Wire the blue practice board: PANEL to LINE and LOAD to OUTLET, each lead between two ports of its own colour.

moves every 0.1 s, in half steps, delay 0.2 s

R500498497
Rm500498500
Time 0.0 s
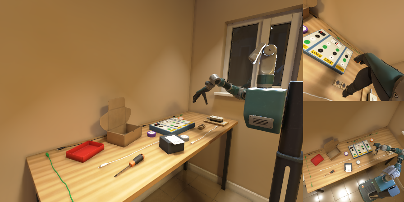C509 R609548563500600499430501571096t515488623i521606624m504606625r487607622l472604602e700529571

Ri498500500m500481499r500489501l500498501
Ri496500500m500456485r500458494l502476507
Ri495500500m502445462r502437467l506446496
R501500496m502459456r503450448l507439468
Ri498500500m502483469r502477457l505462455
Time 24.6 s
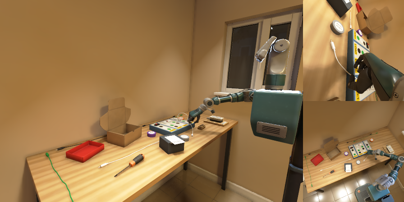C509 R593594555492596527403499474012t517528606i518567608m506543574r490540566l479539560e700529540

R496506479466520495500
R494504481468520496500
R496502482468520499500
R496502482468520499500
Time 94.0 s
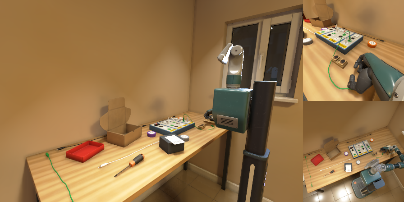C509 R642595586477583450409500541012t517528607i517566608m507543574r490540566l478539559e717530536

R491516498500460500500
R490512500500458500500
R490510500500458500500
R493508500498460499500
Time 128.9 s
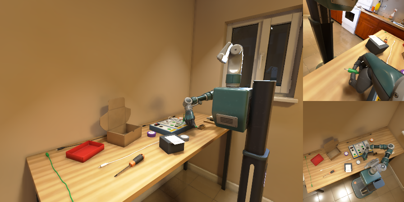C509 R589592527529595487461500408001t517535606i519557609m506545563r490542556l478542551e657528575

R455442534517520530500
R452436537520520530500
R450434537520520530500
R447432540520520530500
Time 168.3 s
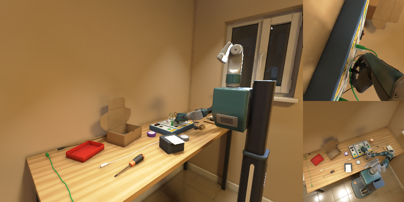C509 R565595574486547587401498485000t516538606i518558608m506545562r490543555l478542551e670552568

Rt501498499i500500498m500498510r500498507l501499505
Rt501494501i498504499m500500508l501498504
Rt499493502i494504499m500500506l500499503
Rt500494502m500500504r500500502
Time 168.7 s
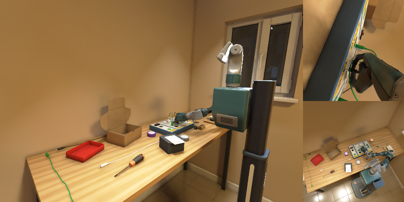C509 R565595574486547587401498485000t518536605i522560608m506543569r490542560l478541554e670552568

Rt500498501r500500502l500500502
Rt500501500r500500502
R501486488t500497500i500503500r500500502
R504466471l501500501
R507454460500494500500r500499501
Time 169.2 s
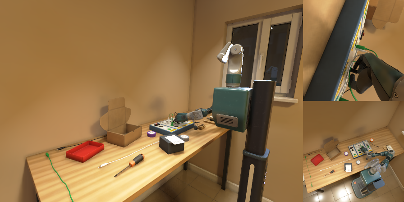C509 R565595574486547587401498485008t517530607i518563608m506543574r490541564l478540557e670552568

R504456461498480499500r500499501e526466502
R505468474492470497500l500499501e545452496
R502480487486466495500e553446492
R501486496480468493500
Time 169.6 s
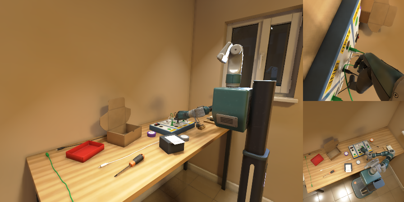C509 R566588568481547586402498480012t517527607i518566608m506543574r490540566l479540558e672549568

R498484499477468490500
R498478499476468489500
R498472499477468488500
R500468497477470488500
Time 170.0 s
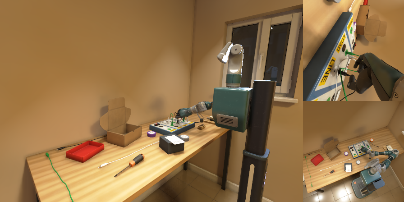C509 R566585566466558574409499458013t517527607i518566608m506543574r490540566l478539559e681539567

R500464497478472486500
R500464497479474484500
R501462498480474483500
R502462497480472483500
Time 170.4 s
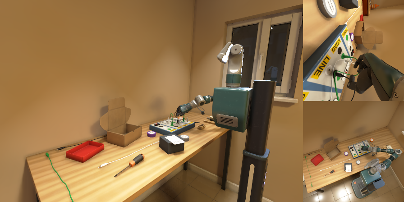C509 R565579566458572555420499441013t517527607i518566608m506543574r490540566l478539559e684531566

R502458497480470483500
R504458498482468481500
R506460502483468480500
R509466504484468478500e462480514
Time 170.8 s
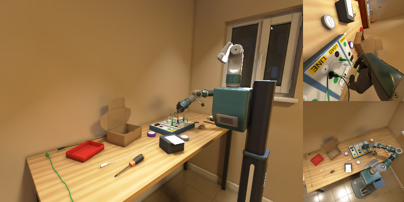C509 R566572566458583538432499427013t517527607i518566608m506543574r490540566l478539559e682527567

R512472507485470476500
R514476508486470475500
R516484512488470476500
R516490515489470474500
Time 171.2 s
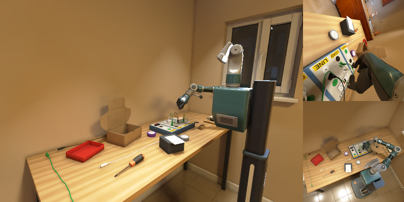C509 R568565567464591519449499414013t517527607i518566608m506543574r490540566l478539559e675523570

R518496516490470473500
R518500516492470474500
R520504517493472472500
R520508517494478471500
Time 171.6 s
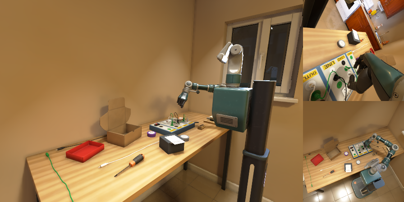C509 R572563570478597506469498405013t517527607i518566608m506543574r490540566l478539559e665522573

R518508516496486472500
R515508514498492476500
R510504507499496484500
hold
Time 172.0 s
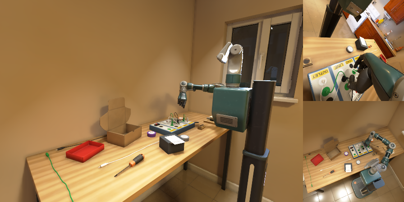C509 R576564574496600499484498401013t517527607i518566608m506543574r490540566l478539559e655521575

hold
hold
hold
hold
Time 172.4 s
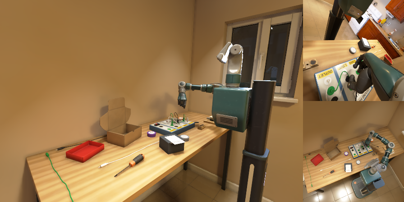C509 R577565575503600498486499401013t517527607i518566608m506543574r490540566l478539559e652521575

B503494500
B508485500
B515473500
B520463499
B524456499
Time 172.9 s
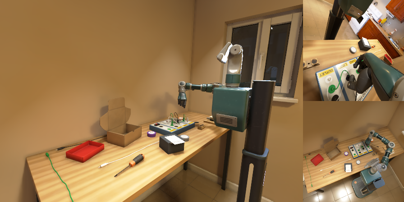C509 R578564578503600499486499401013t517527607i518566608m506543574r490540566l478539559e653521577

B525453499
B525454500
B523457500
B520463500
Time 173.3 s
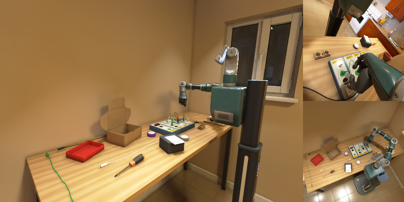C509 R585565598503600498485499401013t517527607i518566608m506543574r490540566l478539559e659521595

B516471499
B510482499
B504492500
hold
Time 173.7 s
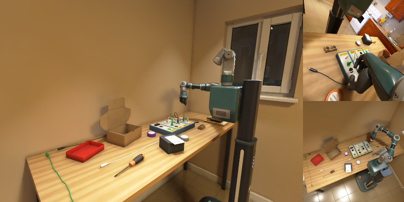C509 R589565614503600498485499401013t517527607i518566608m506543574r490540566l478539559e664520612

hold
hold
hold
hold
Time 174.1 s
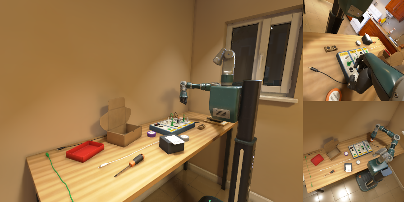C509 R589564614503600499485499401013t517527607i518566608m506543574r490540566l478539559e665520614

hold
hold
R501502498
R508516506499498492500
R516538512499496482500
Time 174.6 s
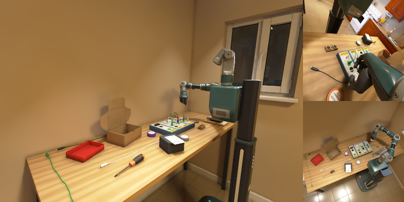C509 R590565614503600498485499401013t517527607i518566608m506543574r490540566l478539559e665521614

R528564513498494473500
R541582508497492468500
R552588497496492465500e488528503
R558586483498492466500e492522501
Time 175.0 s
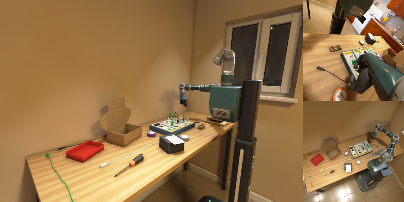C509 R593572617513599497487499401013t517527607i518566608m506543574r490540566l478539559e661523615

R558574473498492466500e496524499
R552560471499492464500e487528500
R536542479498494466500e478520499
R521532488500496470500
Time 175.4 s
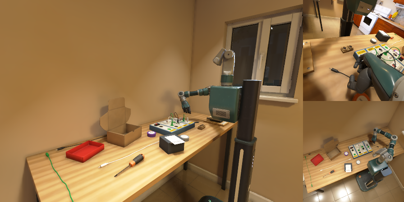C509 R605589615537593497493499400013t517527607i518566608m506543574r490540566l478539559e660528615

R510532497500498483500
R504540498
R501528498
hold
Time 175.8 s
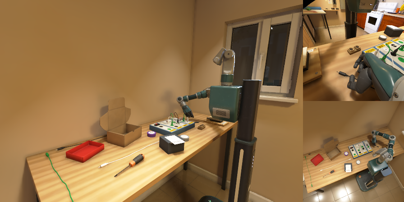C509 R611597613555584498496500400013t517527607i518566608m506543574r490540566l478539559e655532615

R500500497
hold
hold
R518506496500504500500
R536516495500506500500
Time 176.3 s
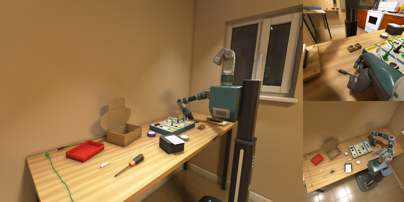C509 R611600613555584498496500400013t517527607i518566608m506543574r490540566l478539559e654534615

R549526494500508500500
R546532495500506500500
R534532495
R518528496500502500500t500503500i500497500
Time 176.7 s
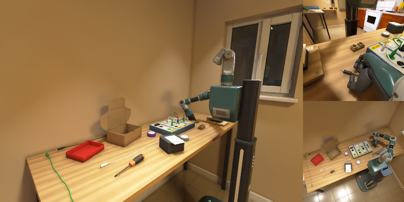C509 R618604613554584496492500400013t517527607i518566608m506543574r490540566l478539559e660535614

R508522496t500505498i500496498m500500499r500500499
R502516497t500502500i500498500m499500500r500500501
R500508497t501504498i501496498m500500499r500500499e494498501
Rt501508496i502492496m500500497r500500497l501501498
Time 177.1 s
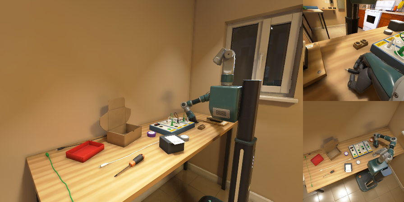C509 R622610612555584495491499400008t517530606i518563607m506543574r490540566l478539559e663537614

Rt501512495i502489495
Rt499497502i499504502m500500502r500500501l501500501
R501500498501500498500t499494503i498506503m500500502l500500502
Ri498504503m500500502r500500503l500499503
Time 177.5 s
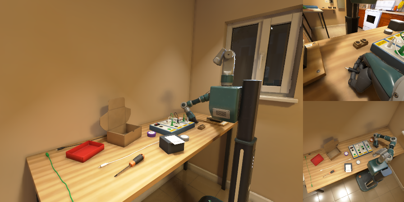C509 R622611612554584495491500400001t518535604i519559605m506543571r490540563l479540557e663537614

Rt500505498i501493498m500500499r500501500l500499500
Rt501514494i503486494m500500497r500500497l500500497
Rt502518491i504483490l501500497
Rt502514493i503487493m500500497r500500497l501501497
